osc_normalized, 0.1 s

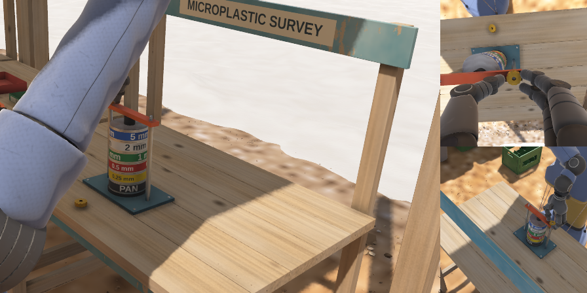R 673 233 264, 0 0 -100, 20 98 0, 29, tips 0 -29 176, 15 22 179, -15 23 178. Base. Camera -196 -837 652, 74 58 -36, 64 -76 9

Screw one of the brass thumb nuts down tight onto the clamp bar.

[0.005, -0.003, 0.000, -0.001, 0.004, 0.328, 0.61, 0.000, 0.016, 0.001, 0.000, 0.000, 0.000, 0.000, 0.000, 0.000, 0.000, 0.000, 0.000]
